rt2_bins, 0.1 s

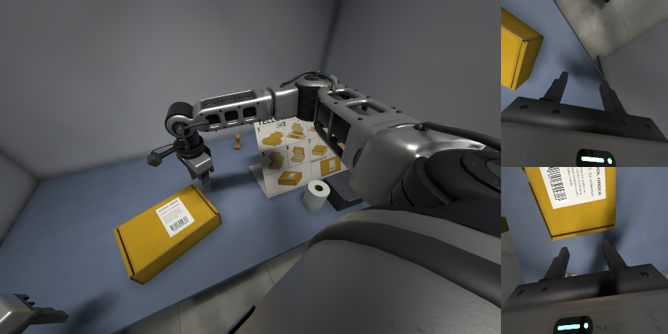R 459 -138 155, 4 1 -100, 99 11 4, 60. L 326 239 135, 11 1 -99, -45 89 -4, 60. Base. Head -39 45. Camera 104 -51 545, 56 -44 -70, -62 -78 0

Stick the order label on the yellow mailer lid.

0 122 112 131 128 128 128 116 128 128 128 128 128 128 117 128 128 128 128 128
